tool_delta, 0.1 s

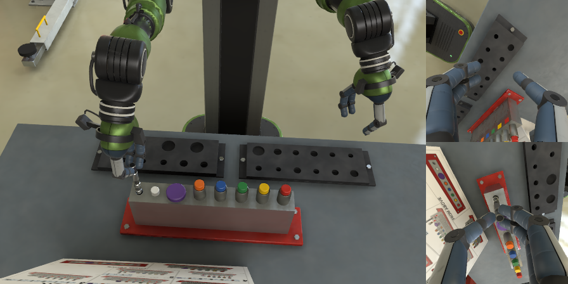R -166 637 465, 2 100 8, 26 -8 96, 3, tips 0 -10 145, 12 11 147, -12 10 147. L 344 674 629, 0 100 0, 43 0 -90, 50, tips 0 34 146, 12 -33 147, -12 -33 147. Base. Camera 861, 0 77 64, 100 0 0

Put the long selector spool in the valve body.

R499500506500500500497t500505498i500496499m500496499 L500500500500500500501t500500500i500500500m500500500 B500500500
